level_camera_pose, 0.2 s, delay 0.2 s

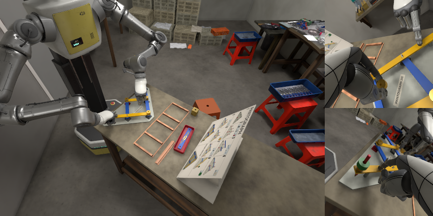R -281 774 545, 2 100 4, 58 -5 81, 0, tips 27 86 101, 32 122 130, 6 44 70, -11 41 63. L -119 734 695, 0 100 1, -15 -1 99, 10, tips 15 -31 134, 17 -66 135, 7 -48 67, -11 -46 61. Base. Camera 822, 2 75 66, 100 -3 0
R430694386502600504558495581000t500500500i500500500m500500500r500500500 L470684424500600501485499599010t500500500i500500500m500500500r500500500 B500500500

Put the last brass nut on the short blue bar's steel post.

R429696386500600501559500581000i498494503m501500499r500500501 L456683408500600500485500599000t501487497i502511496r500501501
